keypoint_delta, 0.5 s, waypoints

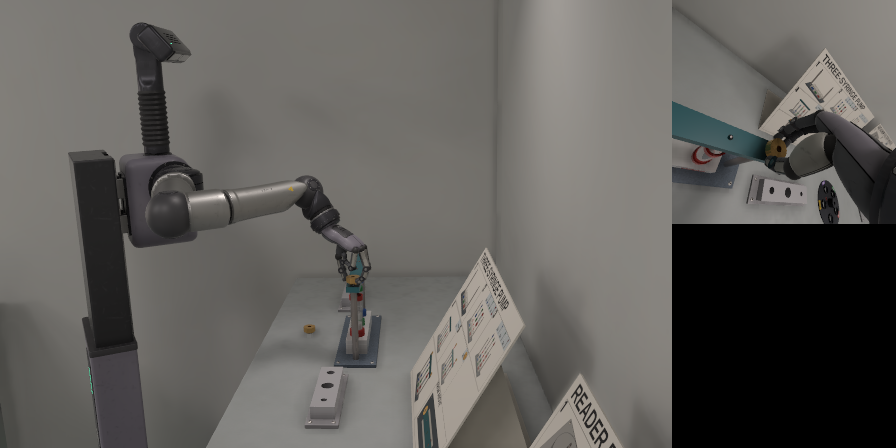R 17 413 1376, -1 100 1, 86 1 -51, 21, tips 12 23 104, 20 57 105, 5 57 105, -8 34 48. Base. Camera 604, -1 21 98, 100 4 0

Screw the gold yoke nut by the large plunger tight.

R500500501524500521479499474t500497500i500503500m500504500r500500500 B500500500
